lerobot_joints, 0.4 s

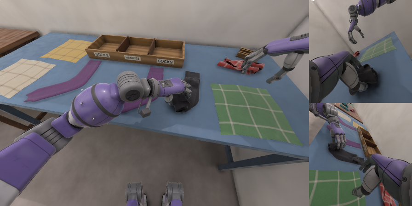R joints 98 83 -47 101 109 -74 -32, 486 -359 142, 0 0 -100, 66 75 0, 62, tips 15 9 124, 21 86 125, 4 86 125, -13 86 121. L joints 77 28 -56 118 53 -48 0, 459 -106 37, 16 -44 -89, -31 83 -47, 47, tips 15 -16 125, 21 -78 125, 4 -78 126, -13 -79 122. Torso joints 282. Base. Head 0 54. Camera 196 0 374, 59 0 -81, 0 -100 0
{"right_j1.pos": 97.8, "right_j2.pos": 82.6, "right_j3.pos": -47.0, "right_j4.pos": 100.7, "right_j5.pos": 108.6, "right_j6.pos": -74.1, "right_j7.pos": -31.7, "right_grip.pos": 65, "right_thumb_x.pos": 14.9, "right_thumb_y.pos": 8.6, "right_thumb_z.pos": 124.4, "right_index_x.pos": 21.0, "right_index_y.pos": 85.7, "right_index_z.pos": 125.4, "right_middle_x.pos": 4.1, "right_middle_y.pos": 85.6, "right_middle_z.pos": 125.4, "right_ring_x.pos": -12.7, "right_ring_y.pos": 86.4, "right_ring_z.pos": 121.4, "left_j1.pos": 76.8, "left_j2.pos": 27.9, "left_j3.pos": -55.7, "left_j4.pos": 118.4, "left_j5.pos": 53.5, "left_j6.pos": -48.1, "left_j7.pos": 0.2, "left_grip.pos": 49, "left_thumb_x.pos": 14.9, "left_thumb_y.pos": -15.8, "left_thumb_z.pos": 124.6, "left_index_x.pos": 21.4, "left_index_y.pos": -78.1, "left_index_z.pos": 125.3, "left_middle_x.pos": 3.7, "left_middle_y.pos": -78.5, "left_middle_z.pos": 125.6, "left_ring_x.pos": -12.6, "left_ring_y.pos": -78.9, "left_ring_z.pos": 121.6, "t1.pos": 282.2, "forward.pos": 0.0, "left.pos": 0.0, "turn_left.pos": 0.0, "pan.pos": 0.0, "tilt.pos": 54.0}

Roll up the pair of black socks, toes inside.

{"right_j1.pos": 97.8, "right_j2.pos": 82.5, "right_j3.pos": -47.0, "right_j4.pos": 100.8, "right_j5.pos": 108.5, "right_j6.pos": -74.2, "right_j7.pos": -31.6, "right_grip.pos": 64, "right_thumb_x.pos": 15.1, "right_thumb_y.pos": 8.2, "right_thumb_z.pos": 124.4, "right_index_x.pos": 20.3, "right_index_y.pos": 85.5, "right_index_z.pos": 125.4, "right_middle_x.pos": 3.6, "right_middle_y.pos": 85.7, "right_middle_z.pos": 125.3, "right_ring_x.pos": -12.7, "right_ring_y.pos": 86.9, "right_ring_z.pos": 121.4, "left_j1.pos": 76.4, "left_j2.pos": 28.2, "left_j3.pos": -55.5, "left_j4.pos": 118.4, "left_j5.pos": 53.7, "left_j6.pos": -47.2, "left_j7.pos": -0.1, "left_grip.pos": 46, "left_thumb_x.pos": 14.9, "left_thumb_y.pos": -18.7, "left_thumb_z.pos": 124.6, "left_index_x.pos": 21.4, "left_index_y.pos": -76.1, "left_index_z.pos": 125.3, "left_middle_x.pos": 3.7, "left_middle_y.pos": -75.5, "left_middle_z.pos": 125.6, "left_ring_x.pos": -12.6, "left_ring_y.pos": -77.0, "left_ring_z.pos": 121.6, "t1.pos": 282.2, "forward.pos": -0.1, "left.pos": 0.1, "turn_left.pos": 0.0, "pan.pos": -0.1, "tilt.pos": 54.0}
